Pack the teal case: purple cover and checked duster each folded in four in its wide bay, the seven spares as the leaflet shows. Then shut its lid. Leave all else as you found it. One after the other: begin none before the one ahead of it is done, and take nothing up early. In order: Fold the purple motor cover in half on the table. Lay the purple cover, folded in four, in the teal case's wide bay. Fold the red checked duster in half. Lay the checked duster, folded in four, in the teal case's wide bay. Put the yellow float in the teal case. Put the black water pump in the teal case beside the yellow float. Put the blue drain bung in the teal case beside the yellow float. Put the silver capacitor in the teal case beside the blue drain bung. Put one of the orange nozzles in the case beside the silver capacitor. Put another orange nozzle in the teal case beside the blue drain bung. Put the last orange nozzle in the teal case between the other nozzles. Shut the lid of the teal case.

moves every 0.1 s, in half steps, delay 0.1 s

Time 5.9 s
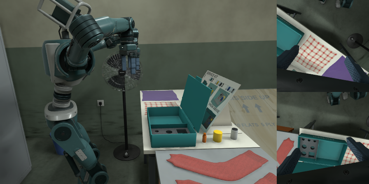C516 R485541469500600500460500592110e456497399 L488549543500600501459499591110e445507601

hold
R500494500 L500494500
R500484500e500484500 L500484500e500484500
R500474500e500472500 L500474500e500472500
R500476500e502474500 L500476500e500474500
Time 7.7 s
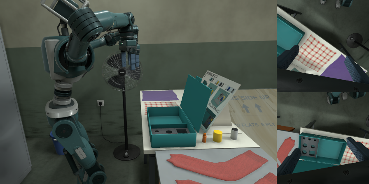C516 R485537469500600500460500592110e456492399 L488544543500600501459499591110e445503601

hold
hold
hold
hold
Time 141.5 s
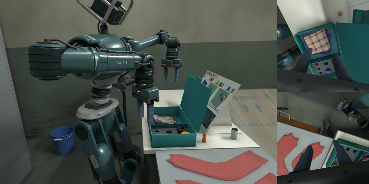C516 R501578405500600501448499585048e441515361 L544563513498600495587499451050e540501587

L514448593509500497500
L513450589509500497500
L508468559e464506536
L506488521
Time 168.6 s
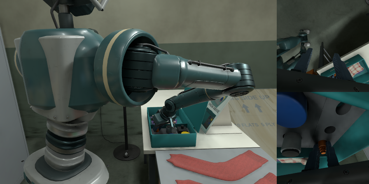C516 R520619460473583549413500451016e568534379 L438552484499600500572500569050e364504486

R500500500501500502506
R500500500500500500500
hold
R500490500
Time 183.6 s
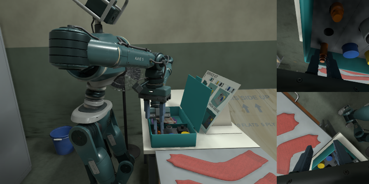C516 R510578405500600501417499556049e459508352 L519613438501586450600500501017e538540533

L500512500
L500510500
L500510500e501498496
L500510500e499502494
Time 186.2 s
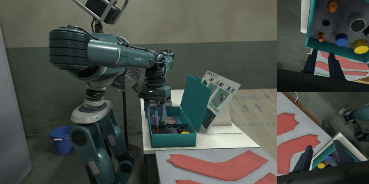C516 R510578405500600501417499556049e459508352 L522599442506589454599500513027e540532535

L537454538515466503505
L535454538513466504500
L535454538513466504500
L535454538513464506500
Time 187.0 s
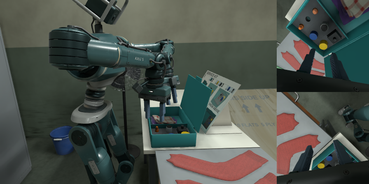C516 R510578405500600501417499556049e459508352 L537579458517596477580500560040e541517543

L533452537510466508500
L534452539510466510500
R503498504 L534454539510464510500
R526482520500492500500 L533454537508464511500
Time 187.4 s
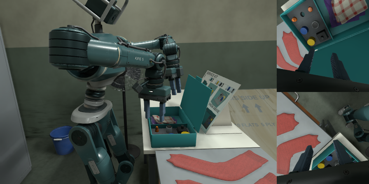C516 R510578405500600501417499556049e459508352 L545569466515598488562500579040e540510547

R554462539500484502500 L533454537508466511503
R570452550500482502500 L533456537506466511500
R573452552500482502500 L533456537506466511500
R570452550500480502500 L533456537504466511500
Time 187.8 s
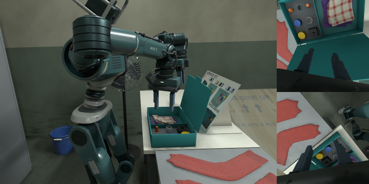C516 R522570413499600501412498547049e471502357 L552559474509600496539500592043e539505550

R570452550502480502500e571466552 L533458535504466511500
R573454552502480502500e565468555 L535460534504464511500
R573452552500480502500 L537462536502464512500e494480509
R571454552500482502500 L539466536502466512500
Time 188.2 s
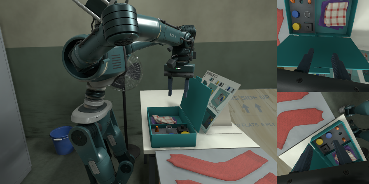C516 R537559424496600501406496533049e486495368 L559550482500600500514500599043e538502553

R573454552500482500500 L543472535501466514500
R574458551500480500500 L547480532501466514500
R575460553500480502500 L549486534500464512500
R577468555500480502500 L549492534498466513500
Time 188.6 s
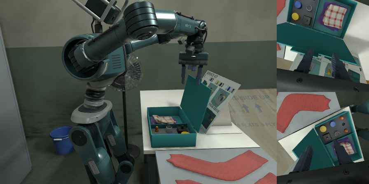C516 R553550434495600501402495519049e499491382 L568544489490600499488499599043e537500554

R579480555500478502500e553504590 L551496533496466511500
R578504557500478500500e550514593 L554498531496466511500
R571524554500480500500e545526591 L552500529498466511500
R547524534500486500500 L534502520499478506500
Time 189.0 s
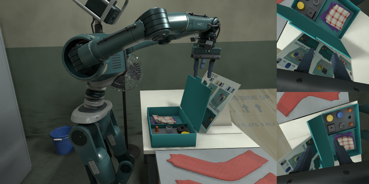C516 R569548446492600500400492504049e511493401 L579543496482598493464500593043e538502554

L514502508498492502500
hold
R500498498
R502500500
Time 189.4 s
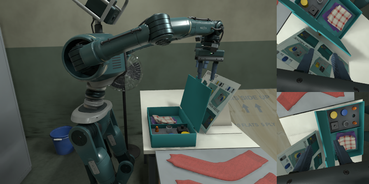C516 R573550449492600500400492499049e515496409 L582544498481598491457500590043e538503553

R502504500500500500491
R500524498
R499546496500502500489
R499556496
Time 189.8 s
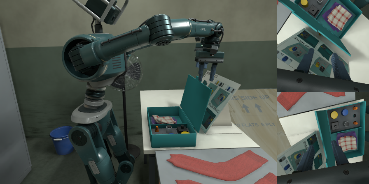C516 R573553449492600500400492499036e515497409 L582544498481598491457500590043e538503553

R497554496500500500495
R487542498499500496500
R475526498501500494500e488494468
R461510499500500490500
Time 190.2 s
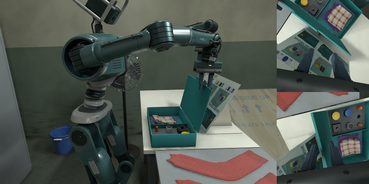C516 R571563449494600500400494500027e515502405 L582544498481598491457500591043e538503553

R451500499500500488500 L498504498
R447498500500500488500 L497536494
R447498498502500487500 L496574489
R447502498502500487500 L494598487e505540507
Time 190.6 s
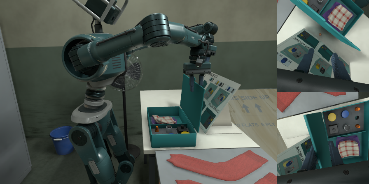C516 R561564448503600500400503500028e510497396 L581549497481598491458500591043e538504553

R445506500500500488500e473480466 L492600487
R445510500500500488500e477484472 L492598487
R447510500500500488500e477486474 L494596487
R449516497500500488500e479490475 L493600485
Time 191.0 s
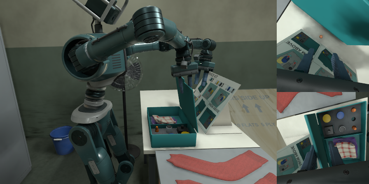C516 R550565448513599500401513500027e505494388 L580570494481598491458500591043e540513554

R453516498500500490500e482492479 L491596485500500500497
R469510500501498494500 L490588490500500500497
R488504500 L490580492
R498500500500500500500 L488572492
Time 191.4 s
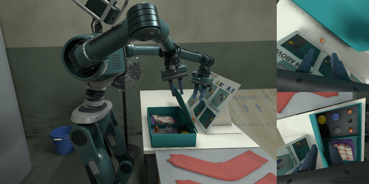C516 R542567448520598500402520499028e501492384 L578590492480598492458499591040e540522552

L486570492
L487570494
L487568494
L491544496
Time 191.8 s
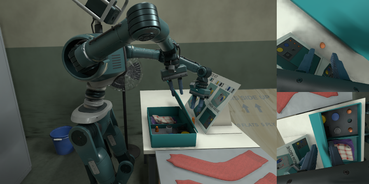C516 R542567448520598500402520500028e501492384 L575605490480598492458499591040e540531551

L498516498
hold
hold
L496522499500498500495e499504496
L493544497
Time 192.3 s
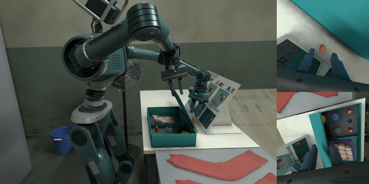C516 R542567448520598500402520500028e501492384 L574609490481598491458500591040e539534550

L491554496500500500497
L491550496
L493532497
hold
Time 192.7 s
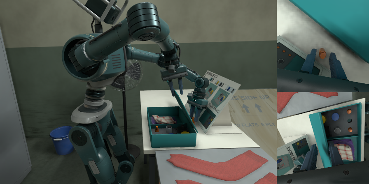C516 R542567448520598500402520500028e501492384 L573619489480598491457499590032e539538547

hold
L502500500500500500493
hold
L500500500500500500493
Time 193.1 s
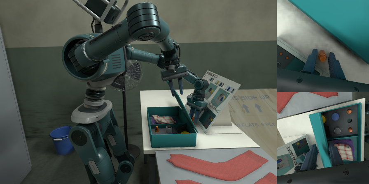C516 R542567448520598500402520500028e501492384 L573620489481598491457500590025e538539547

hold
L500498500500500500493
hold
L500496500
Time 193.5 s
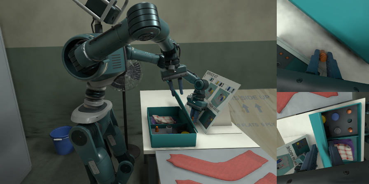C516 R542567448520598500402520500028e501492384 L573620489481598491457499590017e538539547

L504480501
L509462504500500500494
L511452504
L509450504
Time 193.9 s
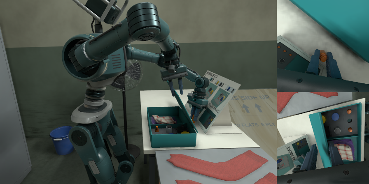C516 R542567448520598500402520500028e501492384 L574616489481598491457500590017e539537548

L509450504e505470507
L509454504e505472505
L505472503e503482504
hold
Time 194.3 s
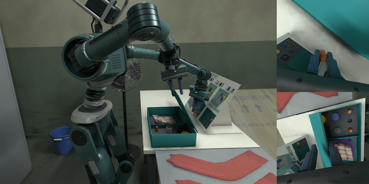C516 R542567448520598500402520500028e501492384 L576605490481598491457500590017e540531550

L500500500
L502500500
L502494500
L507462503
L514430508
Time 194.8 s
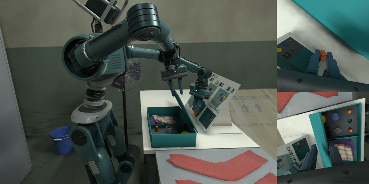C516 R542567448520598500402520500028e501492384 L576604490480598491457499590017e540530550

L518412509
L516410507
Re500500502 L514404510e501450506
R504500499 L513398514e499448506
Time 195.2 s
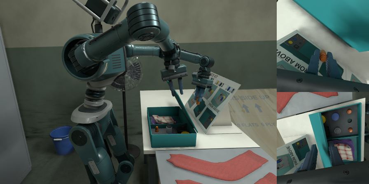C516 R542567448520598500402520500028e501492384 L579587492481598491457500590017e540523552

R522494500499500506500 L511394514e495446507
R543486500500500510500 L509394515
R553484502500500512500 L509394515
R555486502501500514500 L503394516
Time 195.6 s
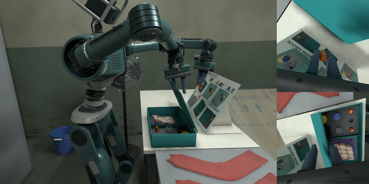C516 R546566448516599500401516500028e502493385 L581565495481598491457500590017e540512553

R555490502501500514500 L478402514500504500500
R555494502498500513500 L452416515500506500500e484456533
R555498502498500513500 L423442514502508500500
R555500502500500512500 L404470511500510502500
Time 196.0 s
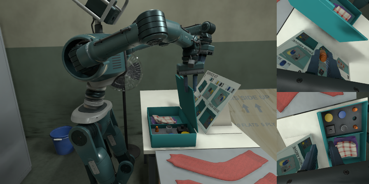C516 R558564448505600500400505500028e508496392 L577544498481598491459500591017e537502557

R553502500500500512500e527516546 L399506506500512502500
R549504499500500512500e525514550 L404536499500512502500
R543506500500500510500 L415564491500512502500
R535504500499500506509 L428582485498512502500
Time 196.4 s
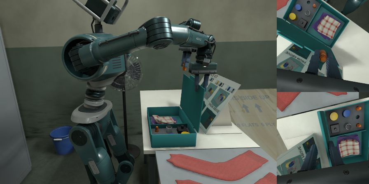C516 R569564448495600500400495500027e514500402 L557543499481598494467500594017e534501568

R524478500498500502500 L438590483498512502500
R512450500500500500516 L440590481500512500500e506530499
R506436501500500500500 L443588476500512500500
R504438499 L443588468500512500500
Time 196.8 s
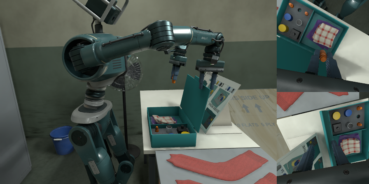C516 R574560448492600500400492499045e516500408 L543561496480598495475499597017e534509570

R504464499 L449584456498512500500
L455578445498512500500
R500500500 L459570430500514500500
L465564421500512500500
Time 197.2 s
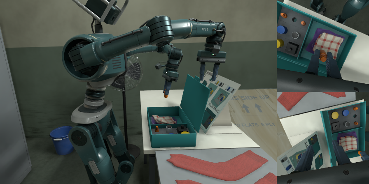C516 R575551449492600500400492499045e515497410 L532579487479598497484500599017e538517563

L470558416500512500500e514530410
L476552413498512500500e507528407
L482542412498510500500e501526408
L486534413500506500500e496522409
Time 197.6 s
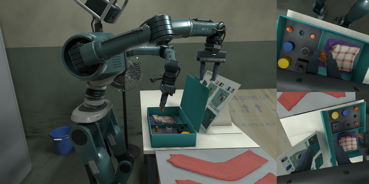C516 R575551449492600500400492499045e515496410 L525592469479598499494499600017e541524543

L490526414500506498500
L493522420498506498500
L495512448
L499504482
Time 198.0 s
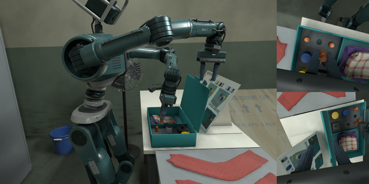C516 R575551448492600500400492499045e515497410 L523598451479598500499499600017e539528524

hold
hold
L482514503
L469530506
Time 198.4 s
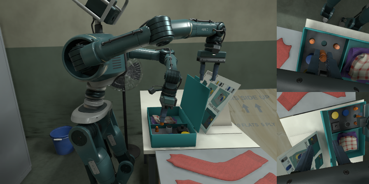C516 R575551449492600500400492499045e515497410 L523599449479598500499500600017e538529522

L474540505
L490540502
L498542500
L500540500
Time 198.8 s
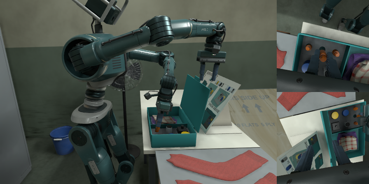C516 R575551449492600500400492499045e515497410 L518606450479598500499500600017e538533522

L500526502
L500508500
hold
hold
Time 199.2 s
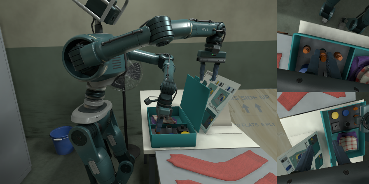C516 R575551449492600500400492499045e515497410 L518612450479598500499500600017e537537521

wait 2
L500502500
L500504500
L500508500
L500510500
